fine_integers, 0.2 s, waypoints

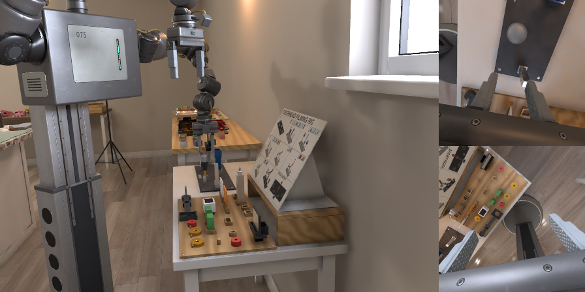R 455 27 509, 0 0 -100, 0 -100 0, 110. L 166 509 172, 1 0 -100, 77 64 1, 43. Base. Camera 1092 -810 512, -53 82 -20, 84 54 -4
45465,2710,50893,31415,2,18,11000,16567,50897,17225,13352,28321,32,4338,0,0,0

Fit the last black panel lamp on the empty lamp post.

45618,2772,50829,31410,2,-10,11000,21178,46714,17115,13361,28335,-5,4338,26,2,7
